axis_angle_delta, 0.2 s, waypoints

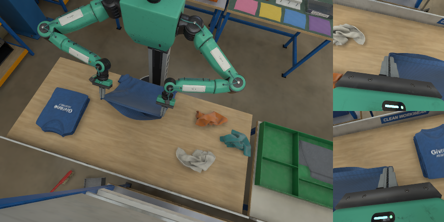R 527 -193 1100, 57 1 -82, 1 -100 0, 3. L 527 219 1101, 58 1 -81, 1 -100 0, 3. Base. Camera 914 281 2123, -38 -4 -93, -29 95 8

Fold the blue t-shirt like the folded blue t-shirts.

right position: 5.2 0.1 -4.9; rotation: 0.44 -0.22 -0.87 0.6; gripper: 0.6
left position: 5.2 0.1 -4.9; rotation: -0.45 0.66 -0.60 0.8; gripper: 0.5
base: 0.0 0.0 0.0
